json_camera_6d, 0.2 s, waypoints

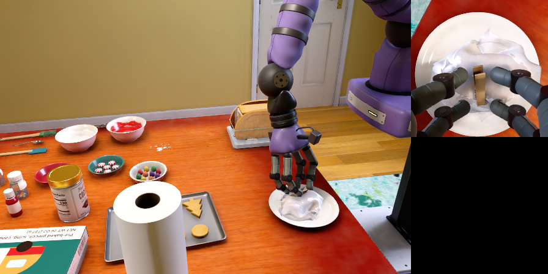R 215 115 783, 24 95 18, -80 30 -52, 20, tips 18 -18 147, 18 18 146, -18 18 147, -18 -18 147. Camera 527, -4 -89 -46
{"arm": {"position": [0.215, 0.115, 0.783], "rotation": [0.546, 0.017, -0.837, -0.801, 0.302, -0.517], "gripper": 0.020, "thumb": [0.018, -0.018, 0.147], "index": [0.018, 0.018, 0.146], "middle": [-0.018, 0.018, 0.147], "ring": [-0.018, -0.018, 0.147]}}

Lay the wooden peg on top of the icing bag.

{"arm": {"position": [0.215, 0.119, 0.785], "rotation": [0.544, 0.019, -0.839, -0.804, 0.296, -0.516], "gripper": 0.021, "thumb": [0.018, -0.018, 0.147], "index": [0.018, 0.019, 0.146], "middle": [-0.018, 0.018, 0.146], "ring": [-0.018, -0.018, 0.146]}}
